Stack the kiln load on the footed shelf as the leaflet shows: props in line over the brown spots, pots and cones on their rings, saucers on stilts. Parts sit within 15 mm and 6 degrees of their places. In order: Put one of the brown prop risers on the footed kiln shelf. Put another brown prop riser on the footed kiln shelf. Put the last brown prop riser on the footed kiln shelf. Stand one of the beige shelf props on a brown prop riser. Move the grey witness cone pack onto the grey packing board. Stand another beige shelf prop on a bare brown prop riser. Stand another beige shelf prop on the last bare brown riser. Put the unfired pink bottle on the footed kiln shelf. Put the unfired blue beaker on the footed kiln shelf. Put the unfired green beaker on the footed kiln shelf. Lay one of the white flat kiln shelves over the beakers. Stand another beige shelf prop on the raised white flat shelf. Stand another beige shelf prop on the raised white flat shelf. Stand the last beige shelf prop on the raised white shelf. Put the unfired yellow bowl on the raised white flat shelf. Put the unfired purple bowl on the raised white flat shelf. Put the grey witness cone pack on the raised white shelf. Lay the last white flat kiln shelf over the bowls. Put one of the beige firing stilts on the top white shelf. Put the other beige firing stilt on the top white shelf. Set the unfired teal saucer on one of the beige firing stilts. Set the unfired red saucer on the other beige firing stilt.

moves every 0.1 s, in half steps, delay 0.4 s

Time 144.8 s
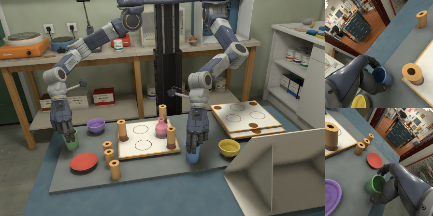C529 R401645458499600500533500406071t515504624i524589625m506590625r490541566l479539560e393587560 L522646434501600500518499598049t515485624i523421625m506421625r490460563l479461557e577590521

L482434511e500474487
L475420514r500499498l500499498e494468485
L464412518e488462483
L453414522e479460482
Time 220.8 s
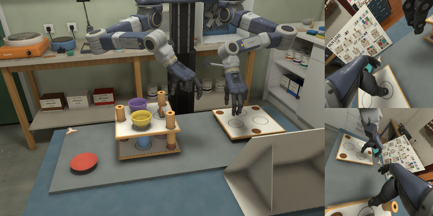C529 R519612474499600500594500465091t515494624i524600625m506600625r490540566l478540560e427570522 L567631477500600500482500598073t515498625i524409626m507410625r490460566l479461559e632575536

hold
hold
hold
hold
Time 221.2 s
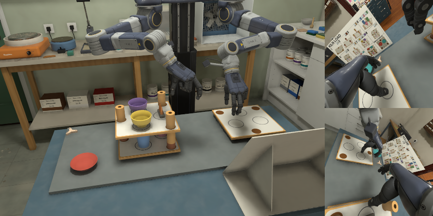C529 R518612474500600500594500465091t515494624i524600625m506600625r490540566l478540560e428570522 L566631477501600500482500598073t515498625i524409626m507410625r490460566l479461559e634575536

hold
hold
hold
hold
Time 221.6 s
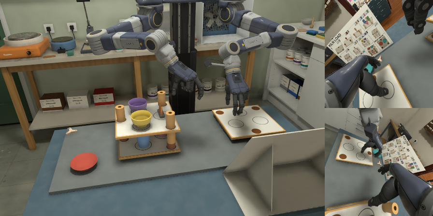C529 R519612474500600500594500465091t515494624i524600625m506600625r490540566l478540560e429570522 L567631477500600500482500598073t515498625i524409626m507410625r490460566l479461559e634575536

hold
hold
R500498503t500504500i500495500m500496500 L500498503t500497500i500503500m500504500
R502496501t500512500i500488500m500488500 L502496504t500489500i500511500m500512500
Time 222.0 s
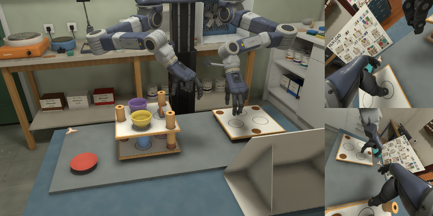C529 R519612474500600500594500465091t515494624i524600625m506600625r490540566l478540560e429570522 L567631477500600500482500598073t515498625i524409626m507410625r490460566l479461559e634575536

R507502500t500512500i500488500m500488500 L507498508500498500500i500511500
R517510498500502500500t500511500i500488500m500488500 L514504515500494500500t500490500i500505500m500505500
R530522493500506500500t500511500i500489500m500489500 L524510525500488500500t500497500i500504500m500503500
R543532490500508500500t500503500i500498500m500498500 L534514535500484500500t500498500
R559544484500508500500t500508500i499497500m500497500r500500498l501500498 L547518548500478500500m500503500e528512533
